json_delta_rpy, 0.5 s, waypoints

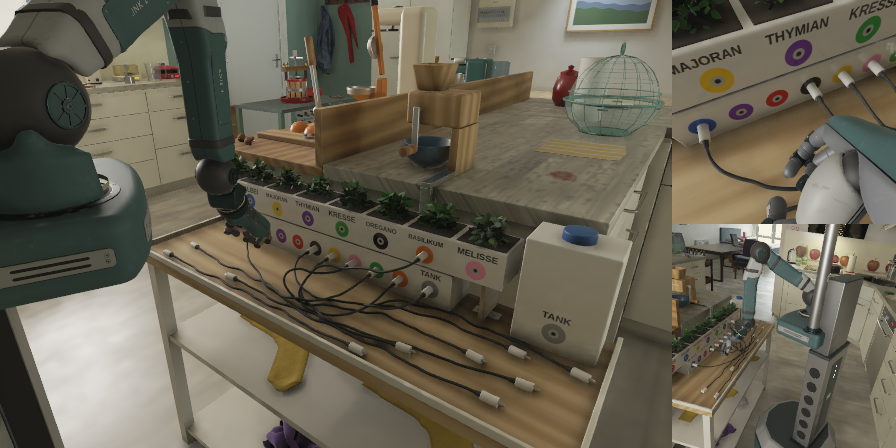R 353 353 80, -19 66 -73, 84 -27 -47, 13, tips 17 27 106, 17 67 108, 7 43 74. Base. Camera 143 -571 504, 40 83 -39, 90 -44 -1

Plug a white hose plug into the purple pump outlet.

{"arm": {"position": {"x": -35.7, "y": -53.5, "z": -18.6}, "rotation": {"roll": -11.9, "pitch": -16.2, "yaw": 27.3}, "thumb": {"thumb_x": 0.2, "thumb_y": -0.3, "thumb_z": 0.8}, "index": {"index_x": -0.6, "index_y": 0.5, "index_z": 0.2}, "middle": {"middle_x": 0.0, "middle_y": 0.0, "middle_z": -0.7}}, "base": {"forward": 0.1, "left": 0.0, "turn_left": 0.0}}
